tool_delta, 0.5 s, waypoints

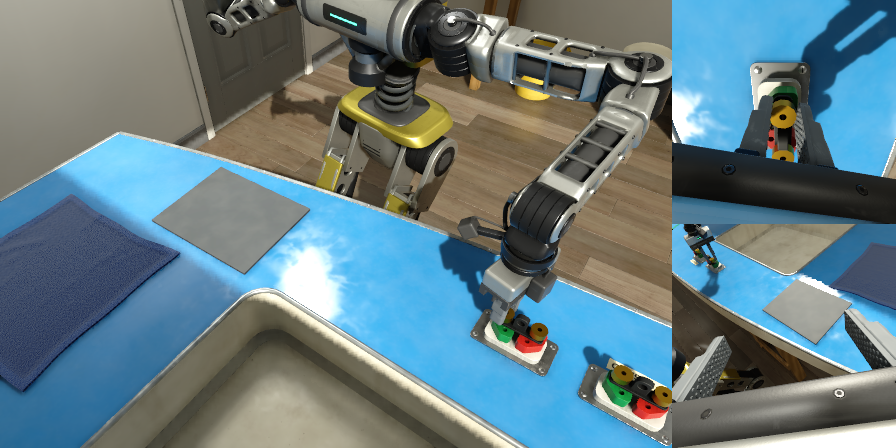R -266 365 1027, 22 44 -87, -97 -2 -25, 110. L 242 630 424, 0 100 0, 76 0 64, 23. Base. Camera 688, -2 72 70, 100 3 0

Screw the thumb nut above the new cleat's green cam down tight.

R500500500 L500501500500500511515 B500500500
